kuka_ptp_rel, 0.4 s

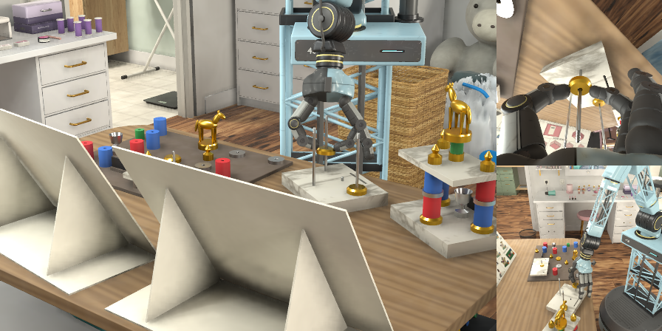R joints -1 29 -3 131 -63 0 -27, 631 -18 79, 34 -3 -94, 1 100 -2, 31, tips 0 -27 157, 30 94 177, 0 27 161, -30 95 176. Torso joints 505. Camera 2351 2 659, -94 -10 -34, -10 99 -2

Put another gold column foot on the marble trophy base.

PTP_REL {A1 -15.16, A2 2.62, A3 -17.11, A4 1.84, A5 6.53, A6 -10.12, A7 -2.88}
GRIP(16.6)
